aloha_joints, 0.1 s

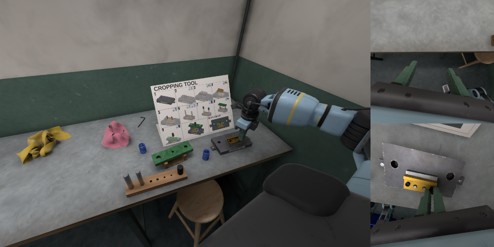R joints 76 77 -59 91 -98 84 -1, 448 -536 61, -1 0 -100, 22 -98 0, 8. L joints 60 74 -35 127 -109 73 20, 461 330 146, 42 -20 -89, -44 -90 0, 68. Torso joints 426. Base. Head -32 39. Camera 176 -45 546, 66 -41 -63, -53 -85 0
[1.050, 1.297, -0.610, 2.218, -1.894, 1.273, 0.349, 0.62, 1.324, 1.343, -1.027, 1.587, -1.716, 1.464, -0.009, 0.07, 0.426, 0.000, 0.000, 0.000, -0.558, 0.682]

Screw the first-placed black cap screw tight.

[1.050, 1.296, -0.610, 2.218, -1.895, 1.274, 0.350, 0.62, 1.308, 1.339, -1.006, 1.589, -1.718, 1.469, 0.412, 0.00, 0.426, 0.000, 0.000, 0.000, -0.557, 0.682]
